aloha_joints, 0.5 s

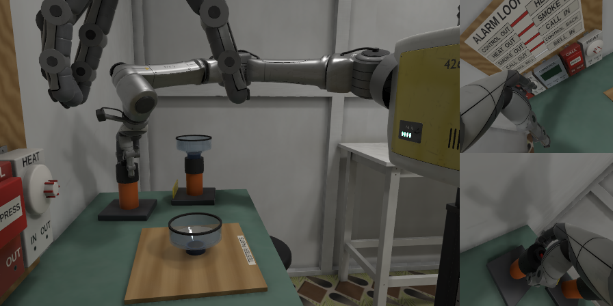R joints 80 58 -79 70 -120 93 -75, 724 -391 124, 0 0 -100, 25 -97 0, 57, tips 13 15 133, 26 88 135, 7 89 135, -11 44 67. L joints 73 70 -44 121 71 -91 64, 636 261 347, 0 0 -100, -100 0 0, 104, tips 9 10 133, 25 -112 135, 7 -113 135, -11 -113 131. Torso joints 718. Base. Camera 639 526 347, -21 -96 -19, -98 22 1
[1.266, 1.225, -0.767, 2.113, 1.232, -1.594, 1.108, 1.00, 0.009, 0.010, 0.133, 0.025, -0.112, 0.135, 0.007, -0.113, 0.135, -0.011, -0.113, 0.131, 1.397, 1.005, -1.379, 1.225, -2.086, 1.617, -1.309, 0.55, 0.013, 0.015, 0.133, 0.026, 0.088, 0.135, 0.007, 0.089, 0.135, -0.011, 0.044, 0.067, 0.718, 0.000, 0.000, 0.000]

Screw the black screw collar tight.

[1.266, 1.223, -0.768, 2.109, 1.230, -1.593, 1.106, 1.00, 0.009, 0.010, 0.133, 0.025, -0.112, 0.135, 0.007, -0.113, 0.135, -0.011, -0.113, 0.131, 1.283, 1.261, -1.339, 1.424, -1.933, 0.938, -2.289, 0.51, 0.014, 0.018, 0.134, 0.026, 0.085, 0.135, 0.007, 0.086, 0.135, -0.011, 0.043, 0.071, 0.718, 0.000, 0.000, 0.000]
